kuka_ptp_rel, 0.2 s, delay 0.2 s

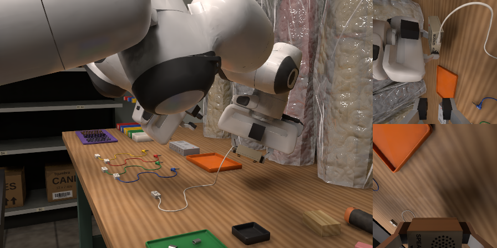R joints -10 76 62 53 -45 87 -14, 741 -86 856, -30 14 -94, 71 -63 -32, 60. L joints 35 23 2 114 -99 28 32, 612 -30 944, 80 -3 -60, -60 2 -80, 19. Camera 207 -784 1063, 45 88 -15, 89 -45 0

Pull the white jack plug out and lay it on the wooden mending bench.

R: PTP_REL {A1 -0.45, A2 -0.32, A3 -0.05, A4 0.27, A5 2.28, A6 2.34, A7 4.46}
R: GRIP(49.8)
L: PTP_REL {A1 0.56, A2 3.17, A3 0.57, A4 -3.66, A5 1.47, A6 0.92, A7 -1.19}
